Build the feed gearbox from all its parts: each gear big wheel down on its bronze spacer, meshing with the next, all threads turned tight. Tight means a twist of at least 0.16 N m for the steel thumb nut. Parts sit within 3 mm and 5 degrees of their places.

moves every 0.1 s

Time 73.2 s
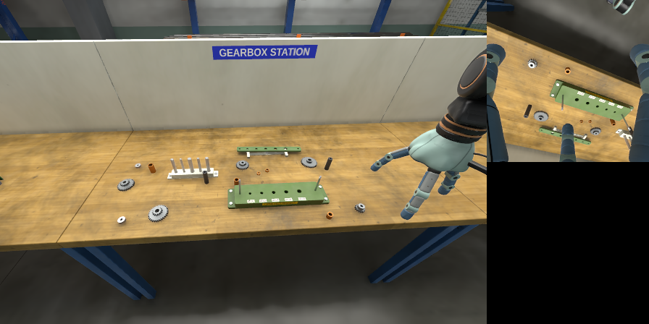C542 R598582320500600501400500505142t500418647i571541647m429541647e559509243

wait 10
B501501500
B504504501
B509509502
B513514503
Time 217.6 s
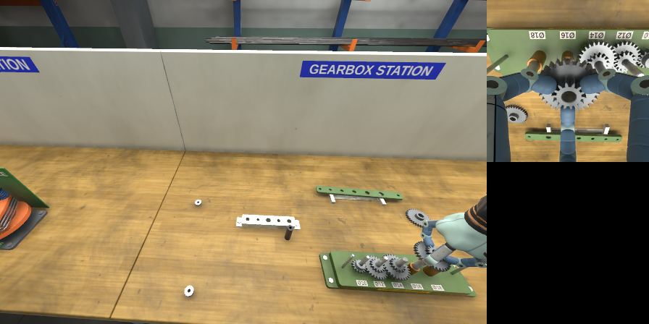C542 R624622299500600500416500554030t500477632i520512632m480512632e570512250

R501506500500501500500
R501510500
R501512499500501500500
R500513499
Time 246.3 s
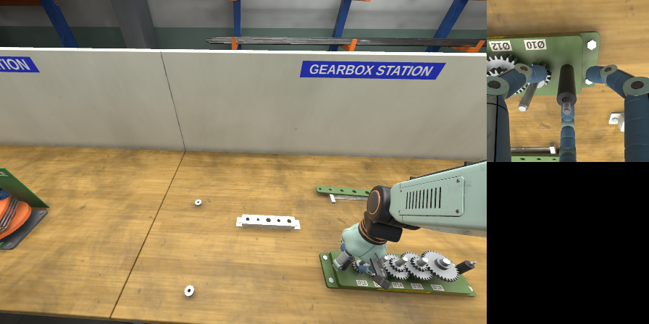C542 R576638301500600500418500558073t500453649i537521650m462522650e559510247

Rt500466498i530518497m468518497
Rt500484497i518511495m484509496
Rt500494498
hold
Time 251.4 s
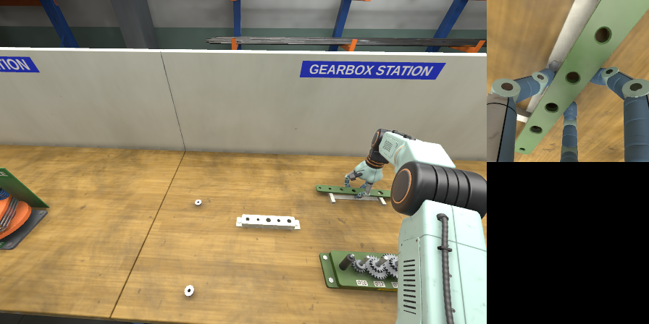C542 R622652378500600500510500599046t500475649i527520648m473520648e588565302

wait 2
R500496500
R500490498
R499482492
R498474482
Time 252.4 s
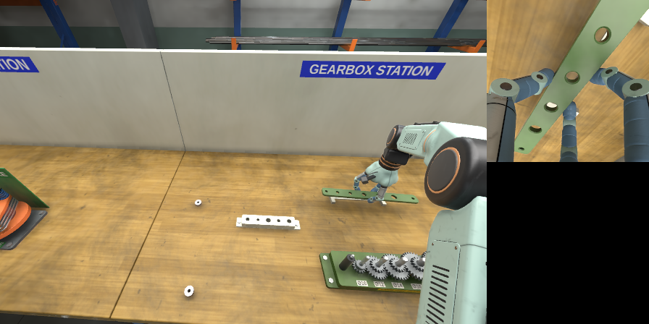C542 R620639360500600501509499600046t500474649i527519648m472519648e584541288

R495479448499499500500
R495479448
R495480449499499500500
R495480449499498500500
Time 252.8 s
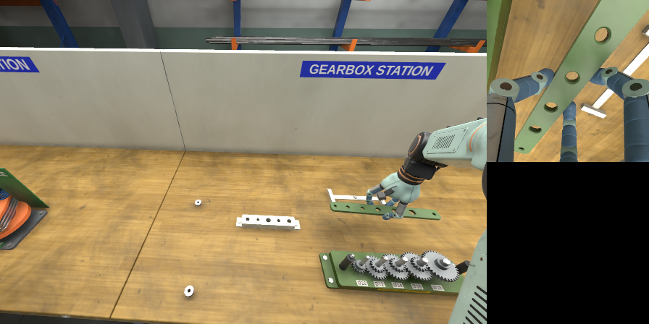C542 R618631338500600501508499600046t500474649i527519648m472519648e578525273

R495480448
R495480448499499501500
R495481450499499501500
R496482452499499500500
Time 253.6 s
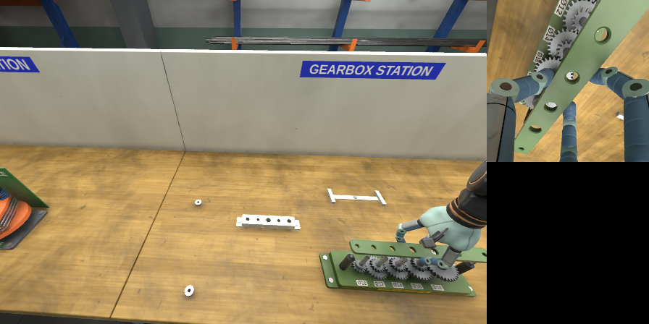C542 R615620301500600501505499600046t500474649i527519648m472519648e566511247

hold
R500499499
hold
hold
R500502500500499500500
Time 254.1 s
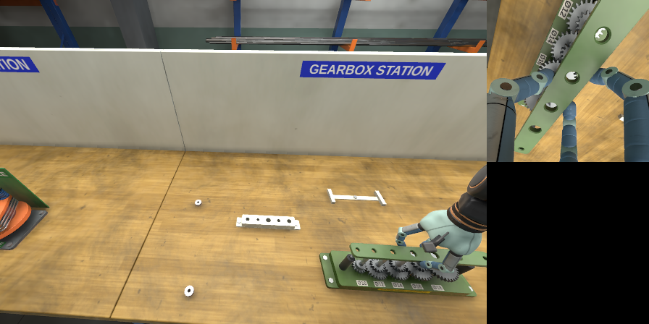C542 R615621300500600500505500600046t500474649i527519648m472519648e566511247

R500507500
R499509500500499500500
R500508500
R500507500
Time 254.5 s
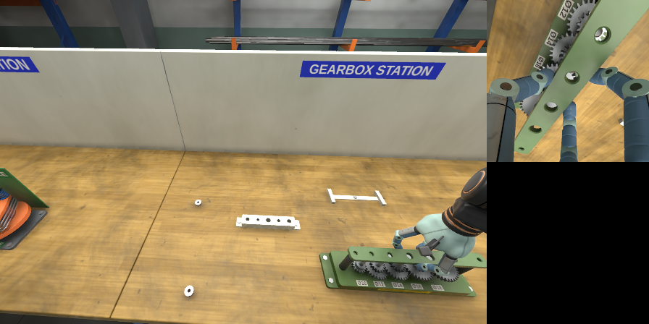C542 R615626300500600500504500600046t500474649i527519648m472519648e567511249

R500506500
R500506500
R499506499
R500505500
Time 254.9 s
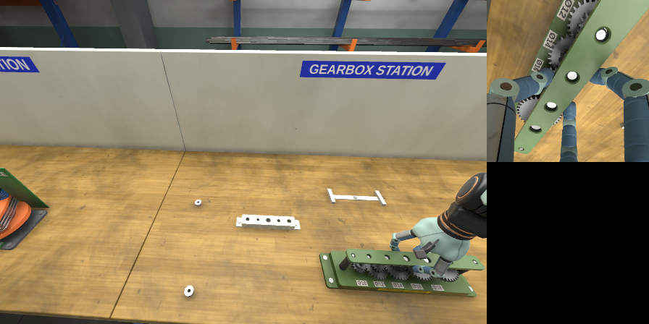C542 R615629300500600500504500600046t500474649i527519648m472519648e569512251

R500504500
hold
hold
R500501500t500504498i498496499m503496499
Rt500501500i499498500m501499500
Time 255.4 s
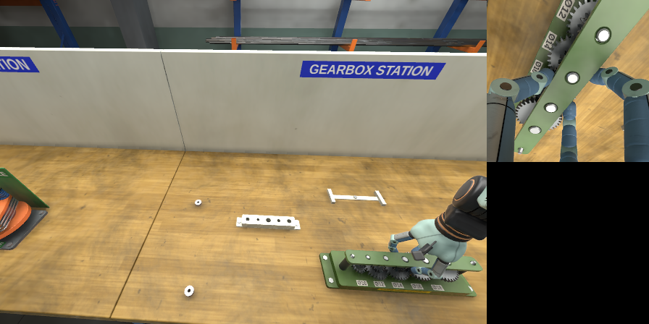C542 R615631300500600500504500600047t500472649i528520648m472519648e569513252

Rt500499500i501500500m499500500
Rt500498500i503501500m497501500
Rt500497500i504502500m495502500
Rt500482498i514506499m486506499
Rt500482497i516505498m485506498
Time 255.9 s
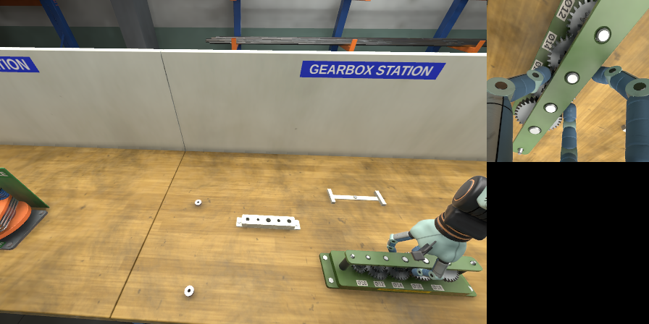C542 R615631300500600500504500600060t500466649i533523648m467522648e569513252

Rt500489498i509502499m492502499
Rt500498499i500498499m501498499
Rt500502500i496497500
hold
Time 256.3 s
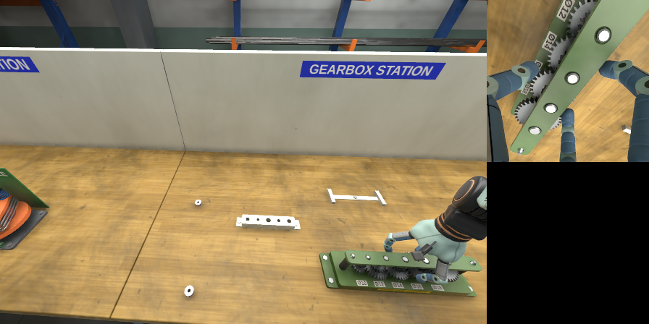C542 R615631300500600500504500600076t500455647i540524647m460523647e569513252

hold
Ri499499500
R500499500
R500498500
R500493500
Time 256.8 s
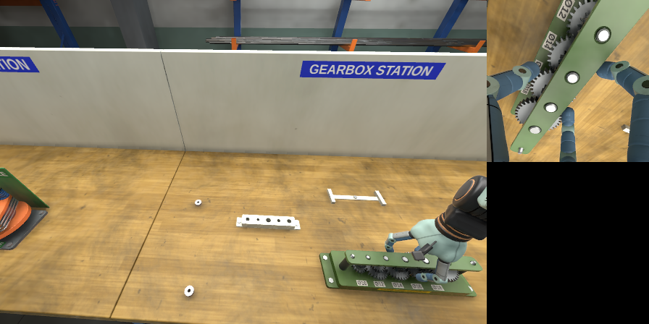C542 R615631300500600500504500600073t500456647i538522647m462523646e569512252

R499487500
R496478499500499500500
R490472499500497500500
R475474498500492500500
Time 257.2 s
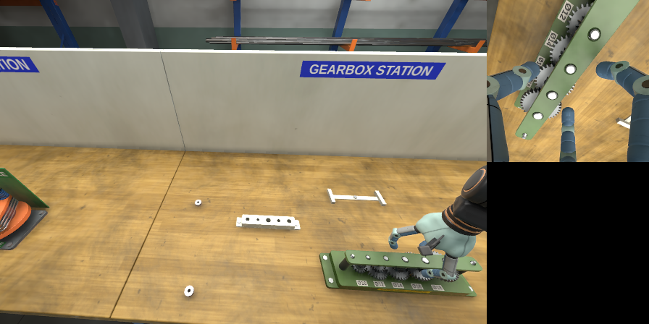C542 R613622300500600500502500600073t500456647i538522647m462523646e565510247

R460483497500488500500
R450492495499486500500
R446499495499485500500
R445504495500485501500
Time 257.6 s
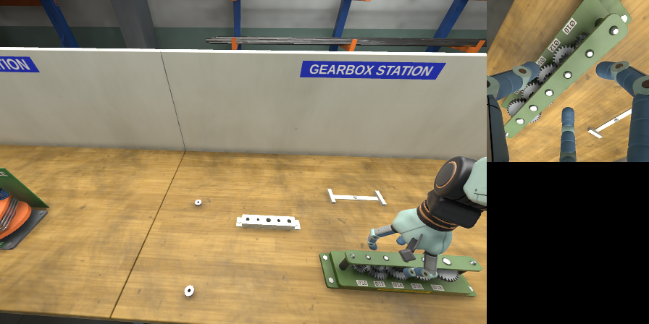C542 R593617298501600500482500598073t500456647i538522647m462523646e556507236

R446507496500485501500
R446509496500485501500
R446510496500484501500
R445510495500484501500
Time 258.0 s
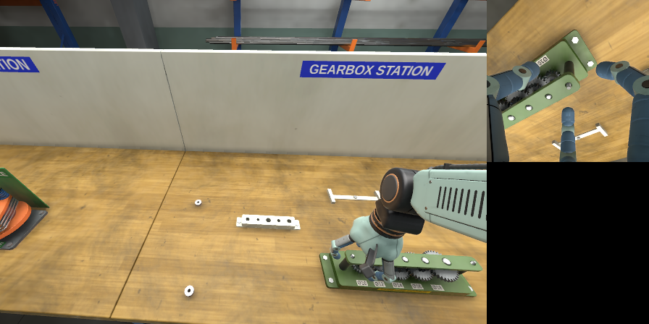C542 R570621296501600500460500592073t500456647i538522647m462523646e554506228

R446510496500485501500
R446510496500485502500
R446511496500484502500
R446511495500484501500
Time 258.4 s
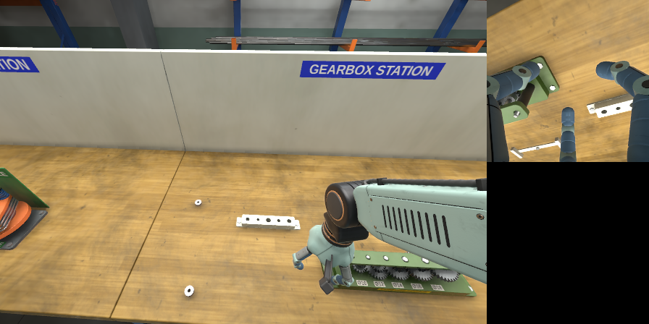C542 R546625294501600500440500580073t500456647i538522647m462523646e557506228

R445510496500485501500
R445510496499485501500
R446510496499485501500
R444511496500485502500
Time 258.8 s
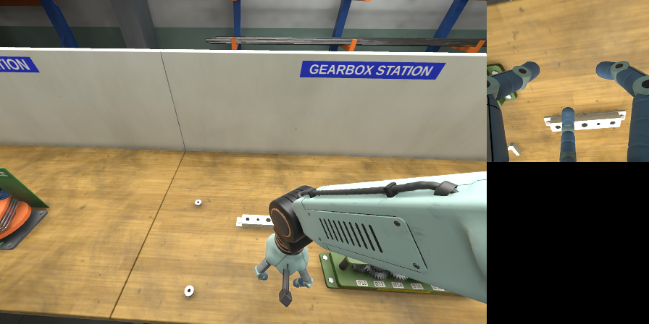C542 R523629292502600500423501564073t500456647i538522647m462523646e555508237

R445511496500485502500
R445511495500484501500
R445510496500484501500
R445510496500484501500
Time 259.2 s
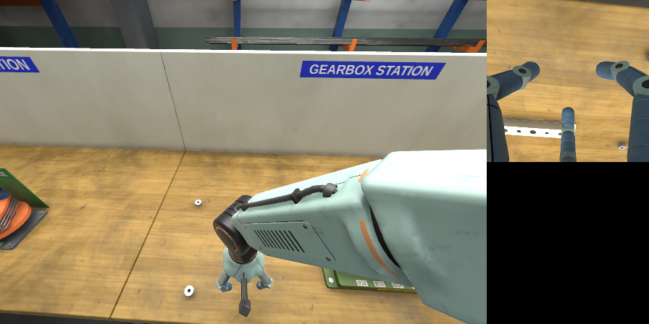C542 R499634289501600500410501544073t500456647i538522647m462523646e545510247

R446511496499485501500
R444512496499485501500
R446513496500485501500
R451516496500486501500
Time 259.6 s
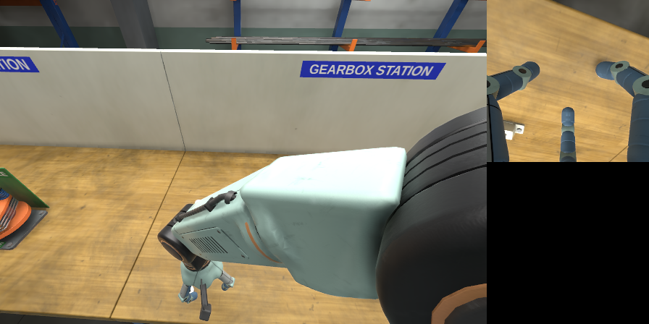C542 R476638287501600500403501523073t500456647i538522647m462523646e530516255

R459518497500488501500
R472517498500493501500
R486514499500497501500
R495508500
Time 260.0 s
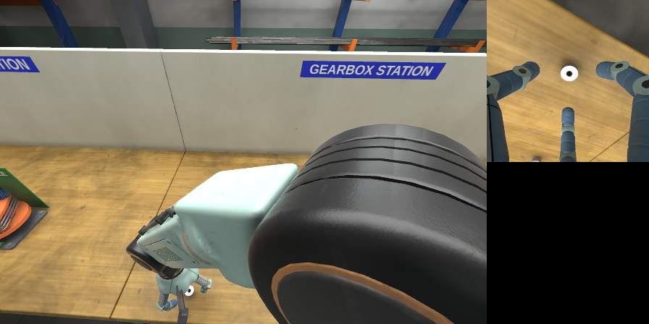C542 R464645286501600500401501511073t500456647i538522647m462522646e519522258

R499503500500499501500
hold
hold
R500505500t500506500i495497500m505497500
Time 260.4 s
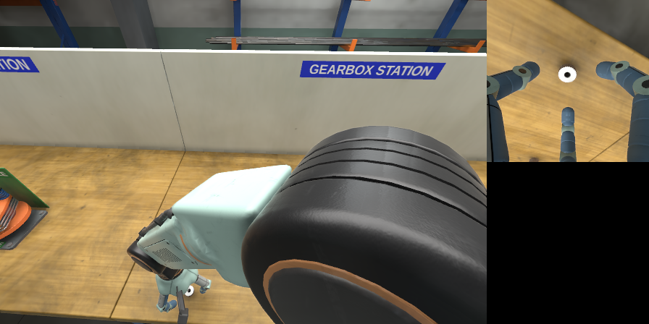C542 R463646286500600500401500510073t500456647i538522647m462522646e518522259

R500511500t500512500i490494500m510494500
R500515500t500512500i489494500m510494500
R500516501t500512500i489494500m510494500
R501514500t500504499i494497499m505497499
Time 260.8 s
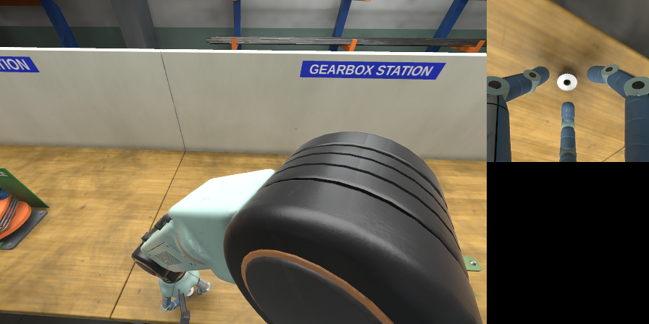C542 R463652286500600500401500511048t500469647i528516647m472517647e516525261

R500511500t500515495i482489492m518489493
R500507500t500504499i495497498m504497499
Rt500513495i484490492m516491493
Rt500495503i507504504m494504504
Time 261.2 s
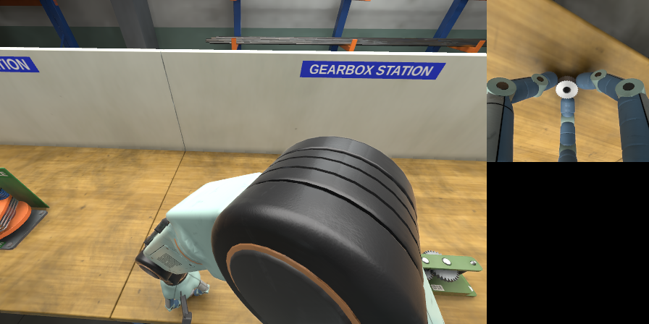C542 R463655286500600500401500510024t500479644i516509643m482510643e514526262

Rt500494503
Rt500493503i510506505m492505504
Rt500501500i498499500m502498500
Rt500508497i490495496m509494496
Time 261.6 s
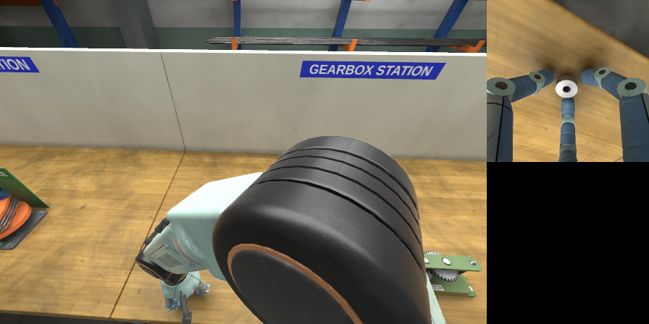C542 R463655286500600500401500510036t500473647i522513646m478513647e514526262

Rt500512496i485492494m515491494
Rt500510497i488493495
hold
Rt500507497
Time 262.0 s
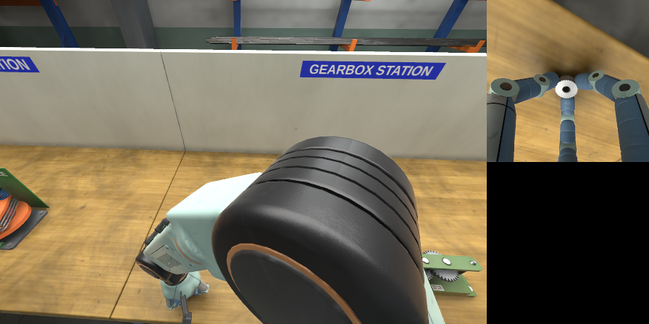C542 R463655286500600500401500510021t500480645i515509644m484509644e514526262

R501496500
R502491500
R510484501500497500500
R524478503500493500500
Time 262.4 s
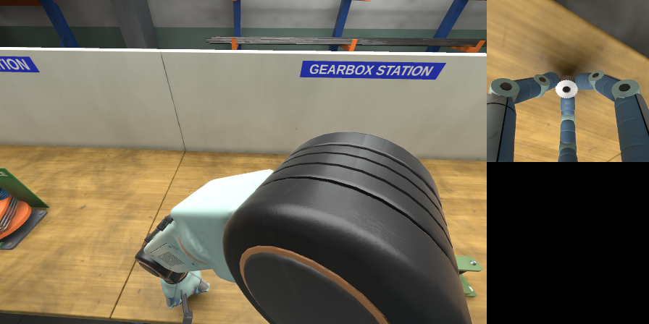C542 R465651286500600500400500509021t500480645i515509644m484509645e517524260

R537475505500490500500
R546478506500487500500
R551481506499485500500
R552483506499485499500
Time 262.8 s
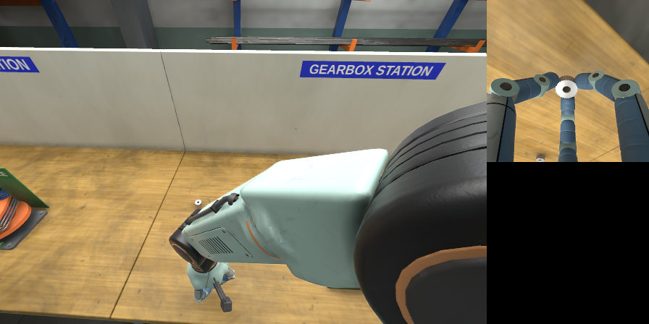C542 R484641289499600500400499490021t500480645i515509644m484509645e533515255

R552484507500485499500
R553485507500485499500
R553486506500485499500
R554485506500484499500
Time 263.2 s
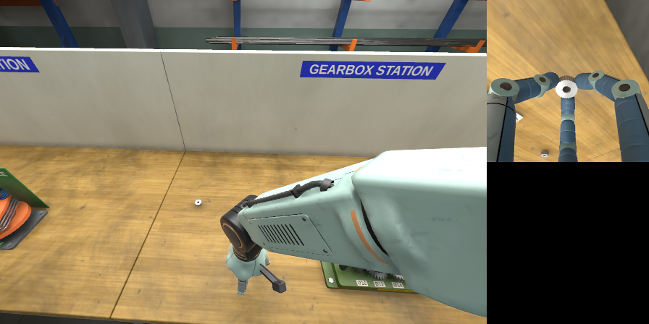C542 R507635292499600500405499468021t500480645i515509644m484509645e547510247

R553485507500484499500
R553485507500485499500
R553485507500485499500
R552485507500485499500
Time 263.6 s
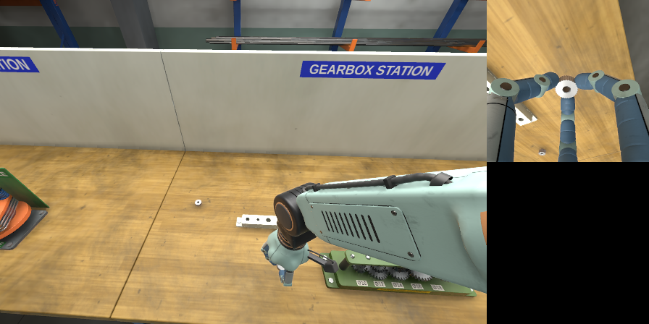C542 R529628295499600500415499447021t500480645i515509644m484509645e556507236

R554485507500484499500
R553485507500485499500m508494495
R554485507500485499500
R554485508500484499500
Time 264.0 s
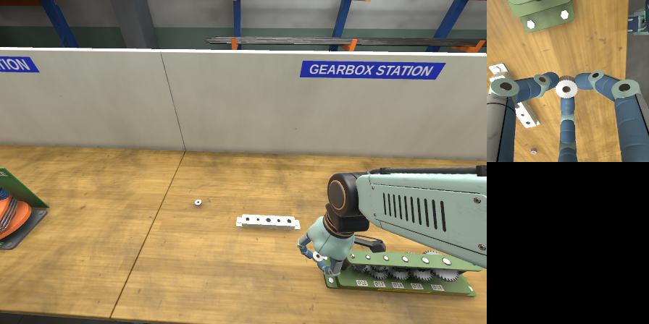C542 R552622298499600500429499429021t500480645i515509644m484509644e556506229

R552487507500485499500
R548490507500486499500
R539494506500489499500
R526500504500493498500
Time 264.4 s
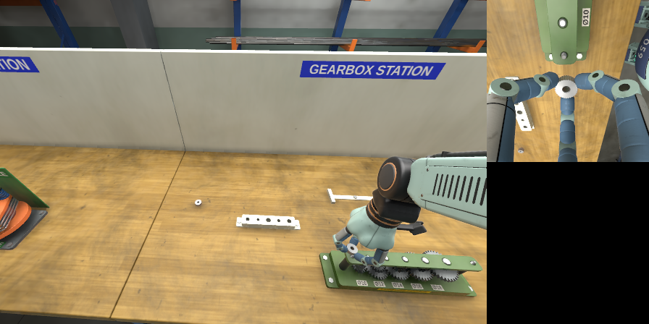C542 R572618300499600500445500417021t500480645i515509644m484509644e554507231

R514503502500496498500
R505502501
hold
R500500500
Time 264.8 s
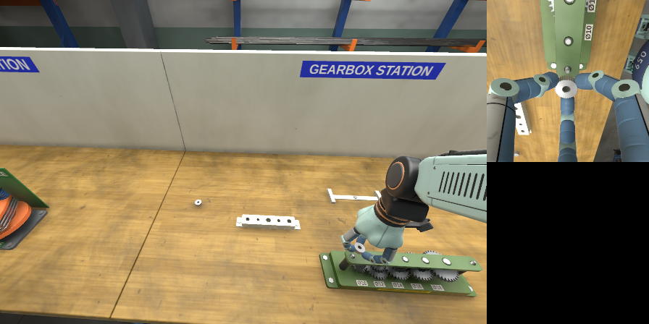C542 R576618301500600500448500415021t500479645i515509644m484509644e555507232

hold
R500503500500499500500
R499509499500497500500
R499513499500496500500
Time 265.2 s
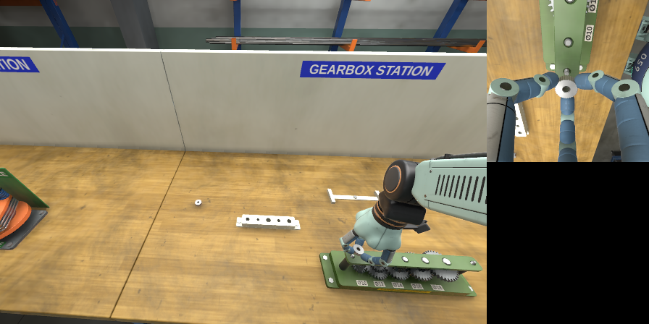C542 R576621301500600500450500413021t500479645i515509644m484509644e555507233

R500513499500495500500
R500512500
R500512500500498500500
R500508500
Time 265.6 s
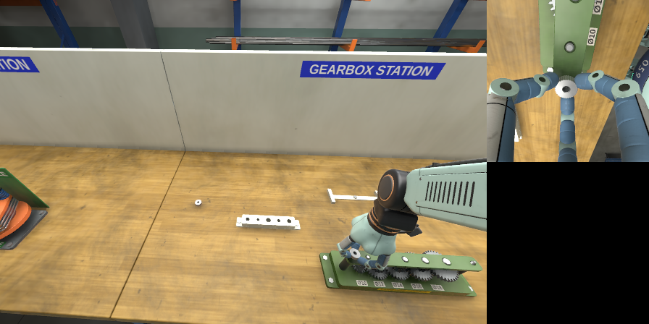C542 R576626301500600500454500411021t500479645i515509644m484508644e556507237

R500503500
Rt500508497m507494497
hold
hold
R499501500500522500500
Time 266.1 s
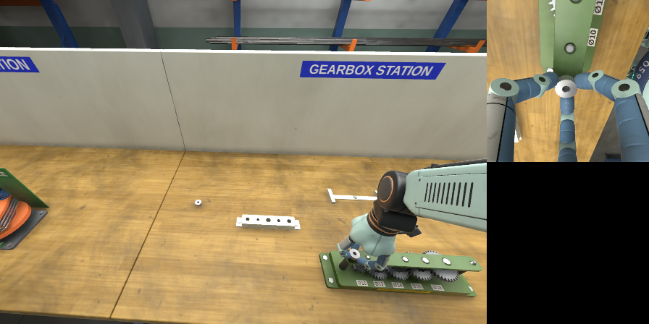C542 R576626301500600500451500413021t500479645i515508644m484508644e556508237

R499501501500544500500
R499501501500553500500
R500501501500554500500t500507497i493497497m506495497
R500501501500553500500
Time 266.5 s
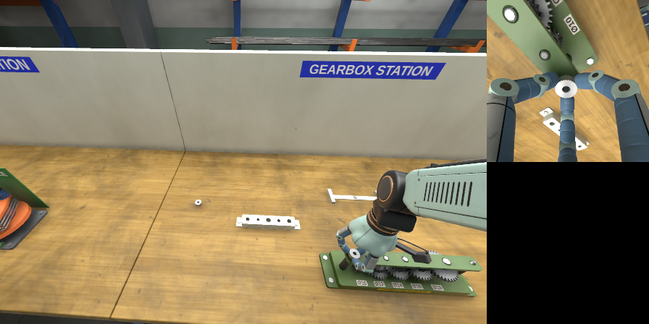C542 R576626301500600500404500472021t500479645i515509644m484508645e556508238

R500500501500553500500
R500500501500553500500
R500501501500554500500
R500501501500553500500
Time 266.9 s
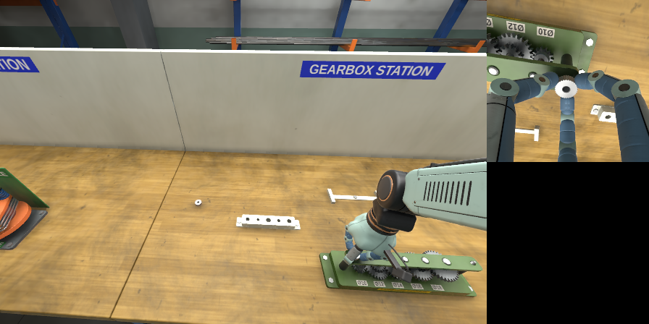C542 R576627301500600501413500549021t500479645i515509644m484508645e556508238

R501501501500553500500
R501501500500553500500
R501501500500553500500
R501501500500553500500
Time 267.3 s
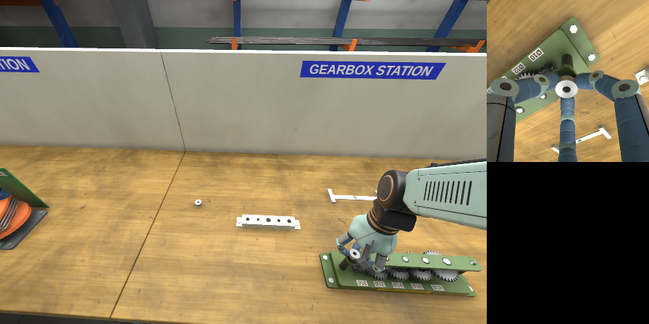C542 R576627302500600501474499597021t500480645i515509644m484509645e556508238

R501501500499553500500
R501501500499552500500
R501501499500553500500
R501500499500553500500
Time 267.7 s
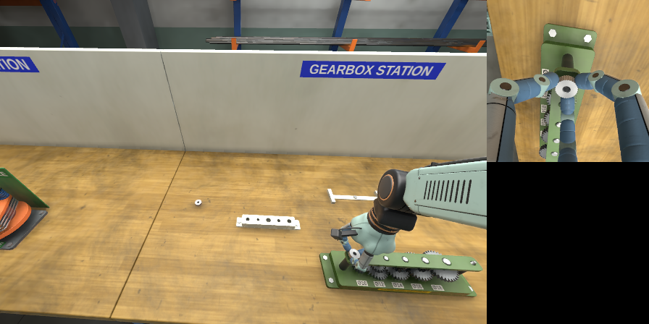C542 R576627302500600500550500586021t500480645i515509644m484509645e557508238

R501501499500553500500
R500501499500553499500
R500500499500553499500
R500501499500553500500
